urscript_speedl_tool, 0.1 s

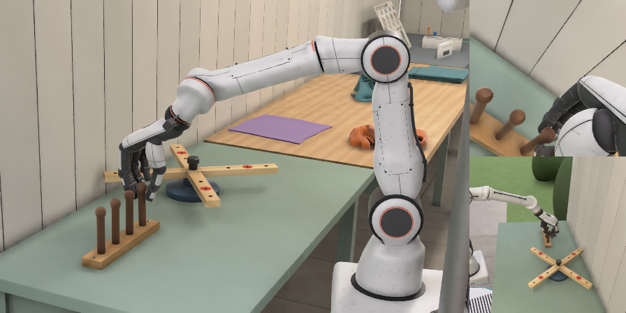R -195 645 1744, 0 100 0, -91 0 41, 17, tips 22 47 177, 30 85 178, 5 85 178, -18 85 173, -40 88 155. Camera 1548, 1 30 95, 100 -4 0

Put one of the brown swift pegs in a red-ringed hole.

speedl(in_tool([0.000, 0.000, 0.000, 0.00, 0.00, 0.00]), a=5)
rq_move(238)
set_thumb([-0.005, 0.016, 0.000])
set_index([0.000, -0.020, 0.001])
set_middle([0.000, -0.016, 0.000])
set_ring([0.000, -0.016, 0.000])
set_little([0.000, -0.016, 0.000])
